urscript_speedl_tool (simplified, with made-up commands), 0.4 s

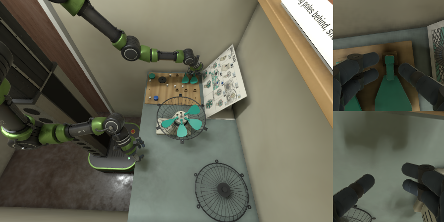R -128 769 215, 34 94 6, -18 1 98, 34, tips 0 -26 146, 12 25 146, -12 25 147. L 213 827 823, 4 92 39, 97 6 -24, 24, tips 0 21 145, 12 -20 147, -12 -20 147. Base. Camera 877, 0 86 51, 100 0 0

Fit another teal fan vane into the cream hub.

right: speedl(in_tool([0.000, 0.000, 0.000, 0.00, 0.00, 0.00]), a=5)
right: rq_move(186)
right: set_thumb([0.000, 0.000, 0.000])
right: set_index([0.000, 0.000, 0.000])
right: set_middle([0.000, 0.000, 0.000])
left: speedl(in_tool([-0.003, -0.001, 0.011, 0.00, 0.00, 0.00]), a=5)
left: rq_move(206)
left: set_thumb([0.000, 0.000, 0.000])
left: set_index([0.000, 0.000, 0.000])
left: set_middle([0.000, 0.000, 0.000])
set_base([0.000, 0.000, 0.000])
